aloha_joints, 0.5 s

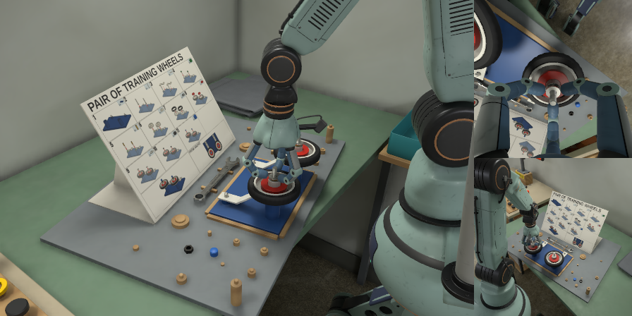R joints -15 -1 138 -4 34 -75, 272 77 130, 0 0 -100, -5 100 0, 27, tips 0 -22 132, 19 11 133, -19 11 132. Torso joints 240. Base. Camera 35 789 644, 35 -77 -53, -91 -42 0
[-0.263, -0.015, 2.411, -0.076, 0.588, -1.301, 0.19, 0.000, -0.022, 0.132, 0.019, 0.011, 0.133, -0.019, 0.011, 0.132, 0.240, 0.000, 0.000, 0.000]

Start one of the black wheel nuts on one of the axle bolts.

[-0.330, -0.086, 2.268, -0.075, 0.802, -1.165, 0.20, 0.000, -0.022, 0.132, 0.018, 0.010, 0.133, -0.018, 0.011, 0.132, 0.240, 0.000, 0.000, 0.000]
